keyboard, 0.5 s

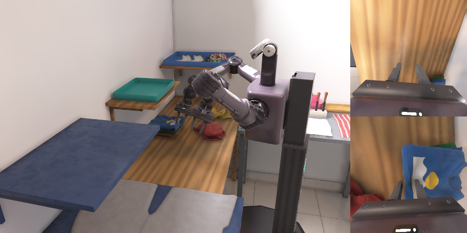R 6 781 1745, -32 94 -11, -90 -27 34, 33. L 91 674 1419, -33 94 10, -90 -35 27, 40. Base. Camera 1624, -1 39 92, 100 3 0

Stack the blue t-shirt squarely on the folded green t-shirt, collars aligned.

R> d5 r19 s1 q1
